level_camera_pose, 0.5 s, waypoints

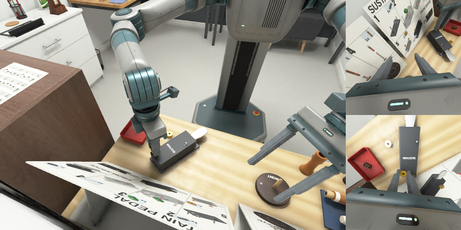R -77 514 332, 0 100 0, 47 0 -88, 24. L 197 407 180, -61 77 -21, -33 -1 94, 80. Base. Camera 590, -2 73 68, 100 3 0
R481629333500600500547500412024 L549602295439577479467499594080 B500500500

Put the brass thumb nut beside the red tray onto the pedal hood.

R481630333500600500547500412000
